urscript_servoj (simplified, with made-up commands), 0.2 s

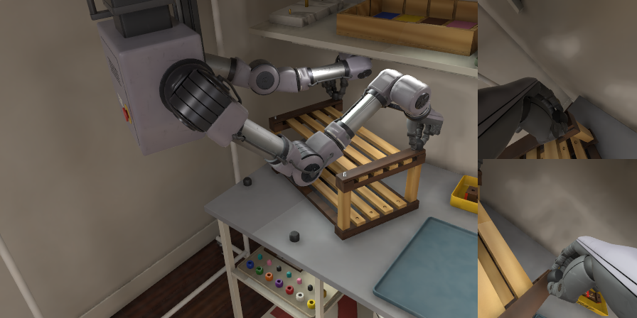R joints 38 -5 84 8 -87 -18, 652 -199 233, 0 0 -100, 93 37 0, 20, tips 15 29 124, 22 63 125, 5 65 125, -12 43 56, -28 40 51. L joints 59 -17 32 -44 -102 103, 659 201 234, 0 0 -100, 6 -100 0, 20, tips 16 -29 124, 22 -63 125, 5 -64 125, -12 -43 55, -28 -40 51. Torso joints 689. Base. Camera -189 -1011 924, 29 79 -54, 91 -41 -11
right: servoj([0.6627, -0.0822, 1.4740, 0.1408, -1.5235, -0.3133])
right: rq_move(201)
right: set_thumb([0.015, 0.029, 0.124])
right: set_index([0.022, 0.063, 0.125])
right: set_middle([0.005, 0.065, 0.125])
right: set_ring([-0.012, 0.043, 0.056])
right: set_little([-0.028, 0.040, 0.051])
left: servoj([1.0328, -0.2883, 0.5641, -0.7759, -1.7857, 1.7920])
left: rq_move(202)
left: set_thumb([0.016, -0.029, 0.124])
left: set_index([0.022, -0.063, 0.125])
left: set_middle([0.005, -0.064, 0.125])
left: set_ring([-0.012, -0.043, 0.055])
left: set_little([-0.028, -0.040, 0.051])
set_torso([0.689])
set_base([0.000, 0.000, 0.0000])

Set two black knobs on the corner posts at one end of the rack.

right: servoj([0.6396, -0.1637, 1.4702, -0.1267, -1.4641, -0.0433])
right: rq_move(240)
right: set_thumb([0.016, 0.044, 0.120])
right: set_index([0.022, 0.057, 0.124])
right: set_middle([0.005, 0.057, 0.122])
right: set_little([-0.027, 0.039, 0.051])
left: servoj([0.8731, -0.3031, 0.8619, -0.8462, -1.6848, 1.4223])
left: rq_move(241)
left: set_thumb([0.018, -0.048, 0.118])
left: set_index([0.021, -0.052, 0.121])
left: set_middle([0.005, -0.054, 0.120])
left: set_ring([-0.012, -0.042, 0.056])
left: set_little([-0.027, -0.040, 0.051])
